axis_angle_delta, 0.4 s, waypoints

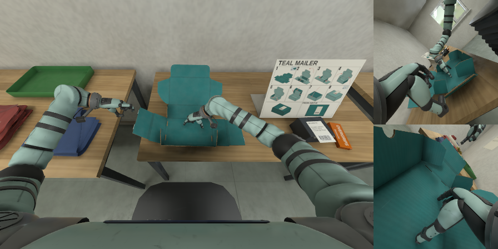R 482 -35 11, 0 0 -100, 18 98 0, 62, tips 13 -12 102, 12 89 103, 5 37 63. L 460 261 146, 5 -43 -90, -11 89 -43, 29, tips 13 -10 91, 13 -68 92, 5 -37 62. Base. Head 0 52. Camera 120 1 595, 53 0 -85, 0 -100 0

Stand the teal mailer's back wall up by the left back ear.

right position: -0.1 0.1 -1.0; rotation: -0.96 0.24 0.14 0.9; gripper: 4.7; thumb: 0.0 0.6 0.2; index: 0.3 -0.9 0.3; middle: 0.0 0.0 0.0
left position: 0.0 0.4 -0.2; rotation: -0.07 -1.00 0.00 0.5; gripper: 2.9; thumb: 0.0 0.0 0.0; index: 0.0 0.0 0.0; middle: 0.1 0.0 0.0
base: 0.0 0.0 0.0
